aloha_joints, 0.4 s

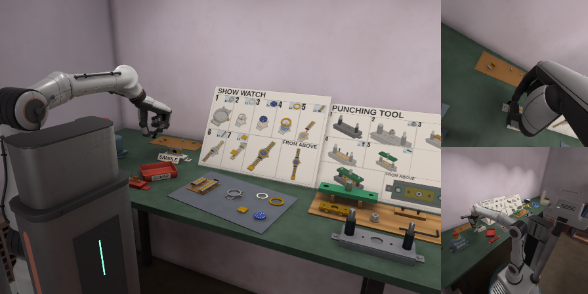R joints 76 -2 96 -29 58 7, 178 -570 88, 0 -2 -100, -5 -100 2, 0, tips 24 56 154, 27 78 157, 9 63 89, -14 60 80, -31 59 72. Torso joints 193. Base. Camera -793 345 539, 54 -77 -35, -82 -57 0
[1.332, -0.027, 1.674, -0.504, 1.006, 0.114, 0.00, 0.024, 0.056, 0.154, 0.027, 0.078, 0.157, 0.009, 0.063, 0.089, -0.014, 0.060, 0.080, -0.031, 0.059, 0.072, 0.193, 0.000, 0.000, 0.000]

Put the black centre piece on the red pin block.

[1.443, -0.306, 1.936, -0.340, 1.001, -0.143, 0.00, 0.025, 0.061, 0.152, 0.027, 0.072, 0.154, 0.009, 0.064, 0.089, -0.015, 0.061, 0.079, -0.030, 0.059, 0.073, 0.193, 0.000, 0.000, 0.000]
